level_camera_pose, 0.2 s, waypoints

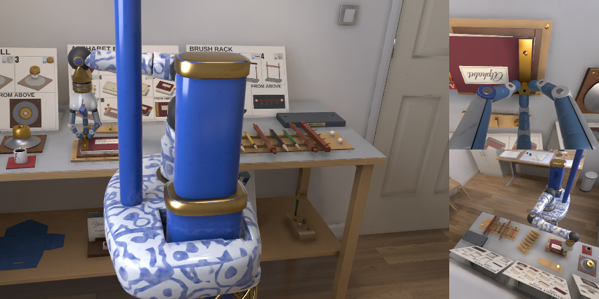R -418 624 1448, 0 100 2, -96 0 28, 16, tips 0 -15 146, 14 9 146, -14 8 146. Base. Camera 1476, 3 41 91, 100 -6 0
R395656612500600502404500528016t500500500i500500500m500500500 B500500500

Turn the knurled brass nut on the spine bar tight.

R395656612500600502427499569002t500513494i483490490m516491491
